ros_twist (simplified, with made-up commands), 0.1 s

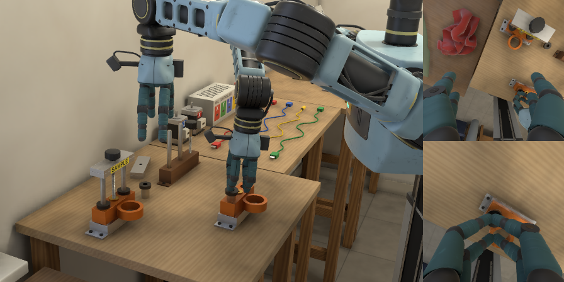R 354 -19 943, 8 3 -100, 11 -99 -2, 0, tips 18 -8 129, 19 3 127, -19 5 129, -19 -6 129. L 523 112 1131, 0 0 -100, 0 -100 0, 112, tips 19 66 131, 19 -66 131, -19 -66 131, -19 66 131. Base. Camera 404 1100 1477, 1 -93 -36, -100 -3 4

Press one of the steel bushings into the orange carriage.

right_twist: {linear: {x: -0.013, y: -0.023, z: 0.012}, angular: {x: -0.10, y: 0.23, z: 0.01}}
right_gripper: {position: 0.000}
right_thumb: {thumb_x: 0.002, thumb_y: -0.012, thumb_z: 0.012}
right_index: {index_x: 0.000, index_y: 0.011, index_z: 0.012}
right_middle: {middle_x: 0.000, middle_y: 0.012, middle_z: 0.011}
right_ring: {ring_x: 0.000, ring_y: -0.010, ring_z: 0.010}
left_twist: {linear: {x: 0.003, y: -0.001, z: -0.001}, angular: {x: 0.00, y: 0.00, z: 0.00}}
left_gripper: {position: 0.112}
left_thumb: {thumb_x: 0.000, thumb_y: 0.000, thumb_z: 0.000}
left_index: {index_x: 0.000, index_y: 0.000, index_z: 0.000}
left_middle: {middle_x: 0.000, middle_y: 0.000, middle_z: 0.000}
left_ring: {ring_x: 0.000, ring_y: 0.000, ring_z: 0.000}
cmd_vel: {linear: {x: 0.000, y: 0.000}, angular: {z: 0.00}}
